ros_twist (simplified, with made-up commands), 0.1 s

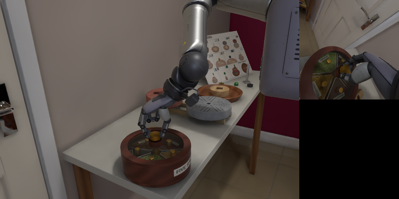R 353 93 100, 0 0 -100, 91 42 0, 21, tips 13 23 104, 20 56 105, 4 56 104, -8 34 53. Base. Camera 30 567 418, 54 -76 -36, -83 -56 -5

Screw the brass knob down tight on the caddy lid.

twist: {linear: {x: 0.006, y: 0.006, z: -0.010}, angular: {x: 0.00, y: 0.00, z: -0.18}}
gripper: {position: 0.006}
thumb: {thumb_x: -0.004, thumb_y: -0.012, thumb_z: 0.010}
index: {index_x: 0.000, index_y: 0.000, index_z: 0.000}
middle: {middle_x: 0.000, middle_y: 0.000, middle_z: 0.000}
ring: {ring_x: 0.000, ring_y: 0.000, ring_z: -0.015}
cmd_vel: {linear: {x: 0.000, y: 0.000}, angular: {z: 0.00}}
